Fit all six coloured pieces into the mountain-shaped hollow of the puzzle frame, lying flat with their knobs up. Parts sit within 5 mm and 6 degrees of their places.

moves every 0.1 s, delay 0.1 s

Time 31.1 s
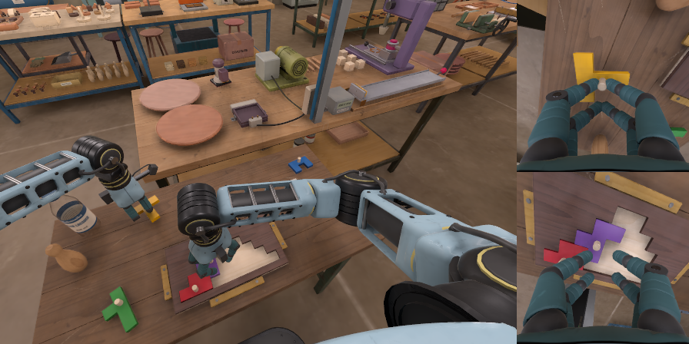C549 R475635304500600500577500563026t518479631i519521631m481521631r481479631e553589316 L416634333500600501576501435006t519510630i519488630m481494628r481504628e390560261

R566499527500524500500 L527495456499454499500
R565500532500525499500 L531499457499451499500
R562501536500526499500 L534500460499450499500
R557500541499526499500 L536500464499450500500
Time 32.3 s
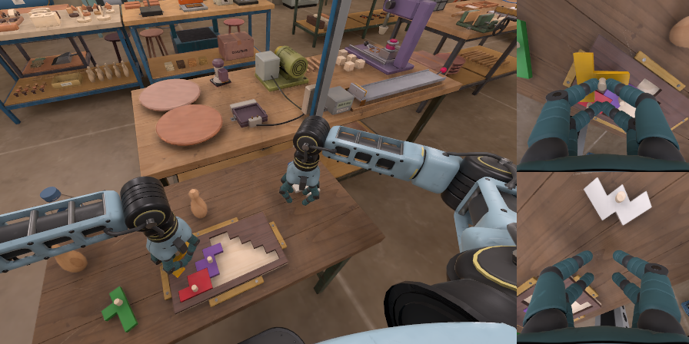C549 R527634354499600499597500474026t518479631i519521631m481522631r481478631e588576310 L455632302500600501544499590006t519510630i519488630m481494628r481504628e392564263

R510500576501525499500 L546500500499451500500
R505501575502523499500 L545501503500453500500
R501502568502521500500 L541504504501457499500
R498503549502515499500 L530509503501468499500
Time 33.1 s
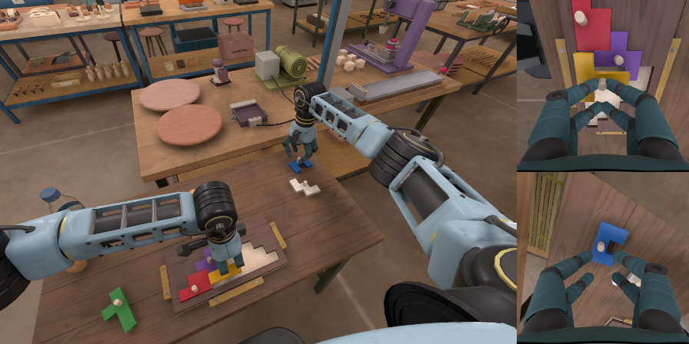C549 R531636392499600499577500436026t518479631i519521631m481522631r481478631e562574322 L478638303500600500460500592006t519510630i519488630m481494628r481504628e409573273

L500503499
hold
hold
R499499498
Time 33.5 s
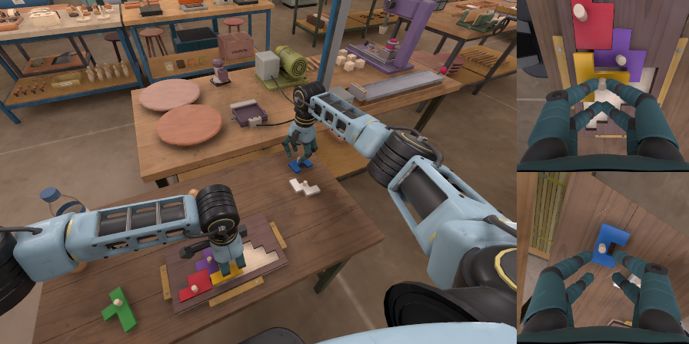C549 R531636392500600500577500436026t518479631i519521631m481522631r481478631e562574322 L478639304500600500460500592006t519510630i519488630m481494628r481504628e409573273

hold
hold
L499500499
L498500499
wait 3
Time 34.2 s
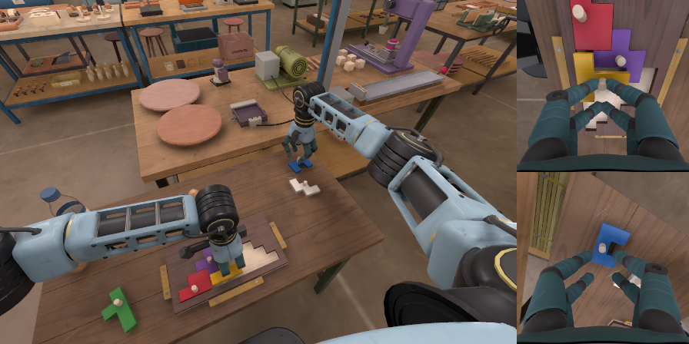C549 R531636392500600500577500437026t518479631i519521631m481522631r481478631e562574322 L478639304500600500460500592006t519510630i519488630m481494628r481504628e409573273

hold
L500501498
L500503497
L499505497
L499506498
L499506499
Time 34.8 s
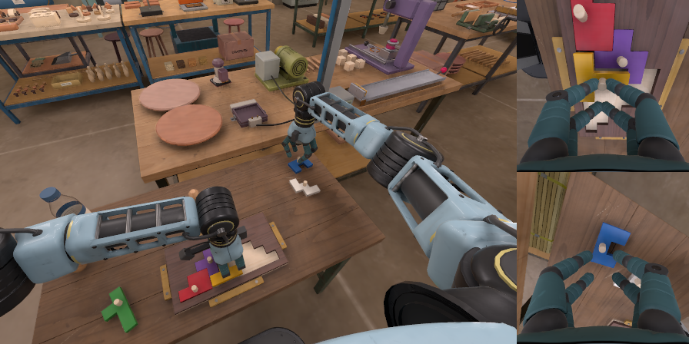C549 R531636392500600500577500437026t518479631i519521631m481522631r481478631e562574322 L478641303500600500460500592006t519510630i519488630m481494628r481504628e409574273

L499506499
L499506498
L499505498
hold
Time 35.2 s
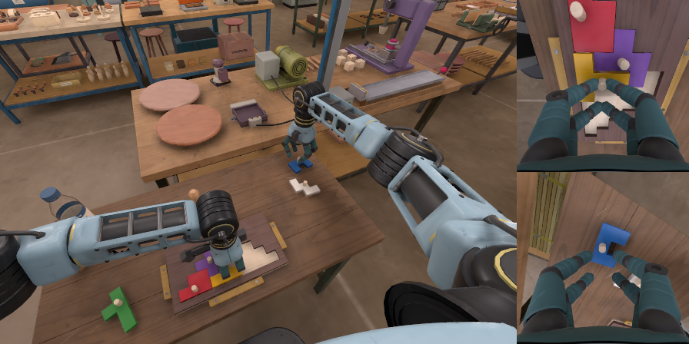C549 R531636392500600500577500437026t518479631i519521631m481522631r481478631e562574322 L478643303500600500460500592006t519510630i519488630m481494628r481504628e409575272

hold
hold
R500504498 Lt500491497i500516493m500511495r500489495
R499510498t500504500i500496500m500496500r500504500 Lt500498499i500503499m500502499r500498499
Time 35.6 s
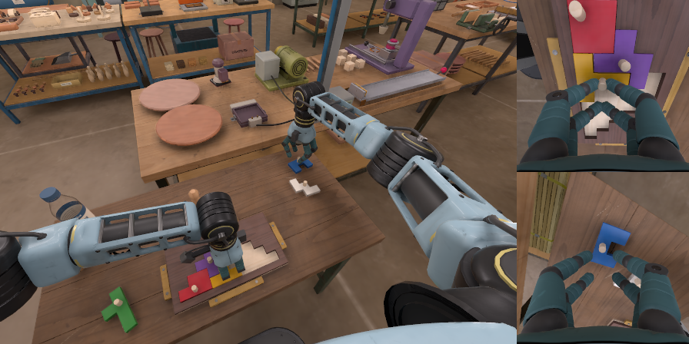C549 R531636392500600500577500437026t518479631i519521631m481522631r481478631e562574322 L478644303500600500460500592006t519510630i519488630m481494628r481504628e409575272

R499516498t500504499i500494498m500493498r500507498 Lt500502500i500498500m500498500r500502500
R499518498t500504500i500496500m500495500r500504500 Lt500503500i500496500m500496500r500504500
R500515498t500504500i500496500m500495500r500504500 Lt500504500i500496500m500496500r500504500
R500511499r500503501
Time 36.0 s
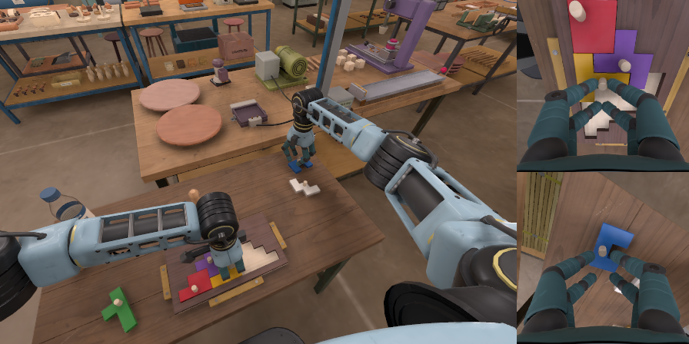C549 R531642392500600500577500436018t518483631i519517630m481516631r481483630e560576322 L478644303500600500460500592012t519513631i519485631m481490629r481507629e409575272

Rt500504500i500497500m500496500r500504500 Li500499500m500497501r500505501
Rt500504500i500496500m500496500r500504500 Lt500502500i500499500m500496501r500506501
Lm500495502r500507502
R500499498m500497499r500503499
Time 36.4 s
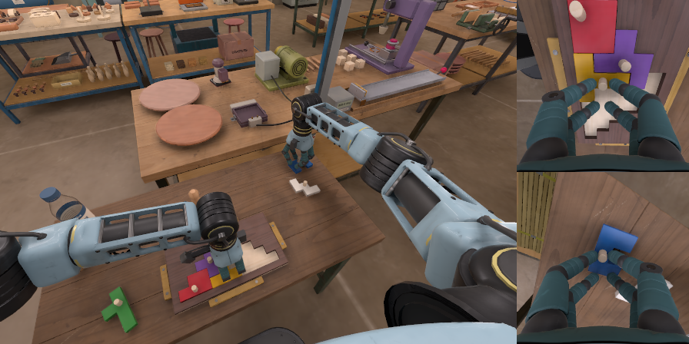C549 R531645392500600500577500437010t518487631i519514631m481512631r481487631e559577322 L478644303500600500460500592017t519517631i519483631m481487630r481512629e409575272

Rt500507497i500489495m500489495r500511495 Li500499500m500497501r500504501
Rt500513494i500480490m500481490r500520490
Rt500513494i500480490m500482491
Rt500513494i500480490m500484492r500516492
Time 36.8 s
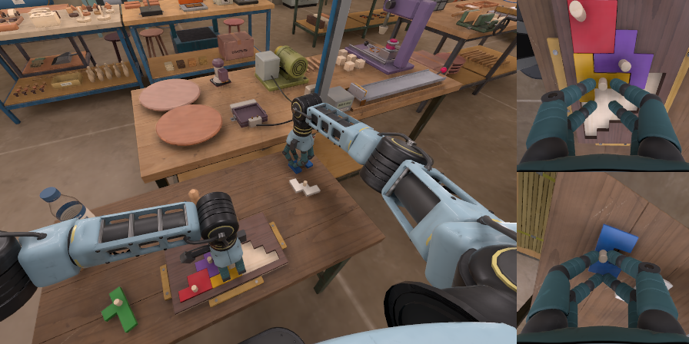C549 R531645392500600500577500437006t518489630i519512630m481505628r481494628e559577321 L478644303500600500460500592019t519517631i519483631m481483631r481517631e409575272

Rt500513494i500480490
Rt500514494i500479490 Lm500499500
Ri500479489m500484491r500516491
Ri500478489m500483491r500517491
Rt500514493m500483490r500517490
Ri500477488m500482490r500518490
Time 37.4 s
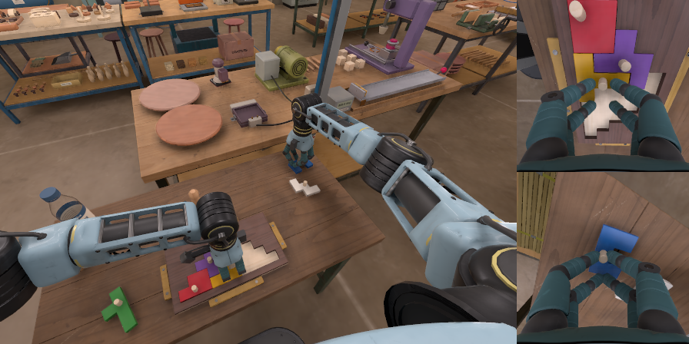C549 R531645392500600500577500437006t518490630i519512630m481505628r481494628e559577321 L478644303500600500460500592019t519517631i519482631m481482631r481517631e409575272

hold
R499498498
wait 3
R500492498 L499494499
R499484497 L499487499t500504500i500496500m500496500r500504500
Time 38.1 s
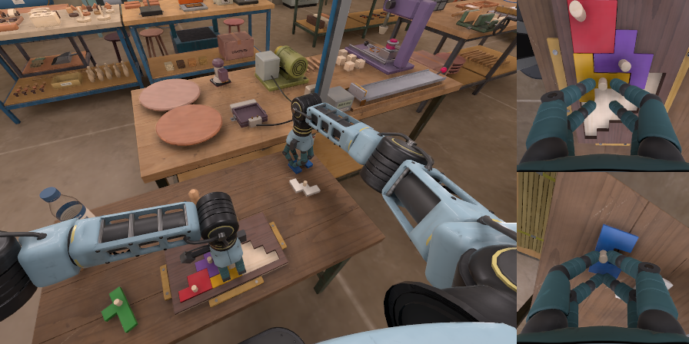C549 R530644392500600500577500437005t518490630i519512630m481505628r481494628e560577321 L478643303500600500460500592019t519517631i519482631m481482631r481517631e409575272

R498474494500496500500 L497479498
R495469488500491500500 L494475496
R491473475500479500500 L481479493
R486482462500467500500 L467487487500501500500
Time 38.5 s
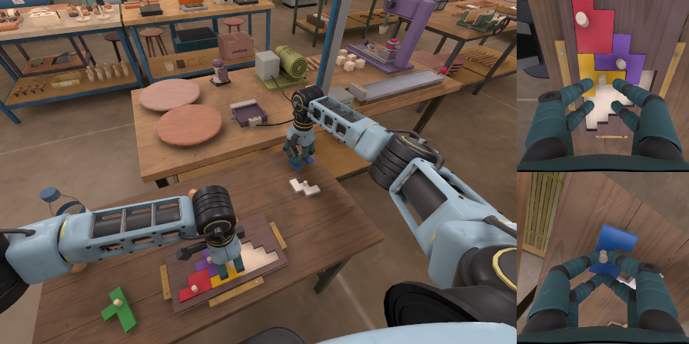C549 R529636389500600500582500442005t518490630i519512630m481505628r481494628e566575321 L476636302500600500460500592026t519521631i519479631m481479631r481521631e405571272

R482491451500457500500 L450494482
R481496445499451500500 L439498478e451489461
R480499444499449500500 L433500475500501500500e451487453
R480500445499448500500 L432500475
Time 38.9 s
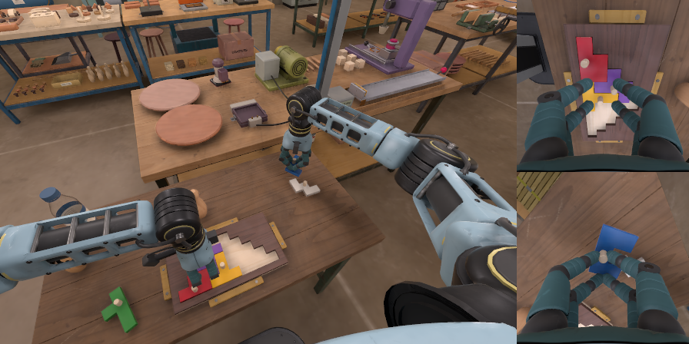C549 R523632373500600501600500492005t518490630i519512630m481505628r481494628e578576316 L458634296500600501461500592027t519521631i519479631m481478631r481521631e388568258

R479500446499448500500 L431500475
R479500447498448500500 L432500475499501501500
R478500449498448500500 L437502476
R478501451499448500500 L446504479499501501500
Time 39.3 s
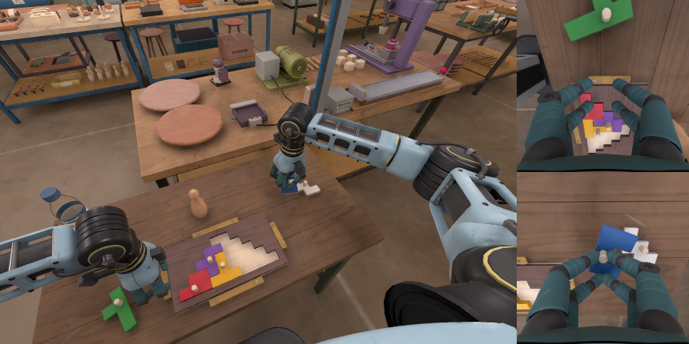C549 R516632354500600501584499554005t518490630i519512630m481505628r481494628e582576314 L434634288501600501462499592027t519521631i519479631m481478631r481521631e375563236

R476500452499448500500 L462506485
R476500452499448500500 L478506491
R474500453499448500500 L490504496
R473500454499448500500
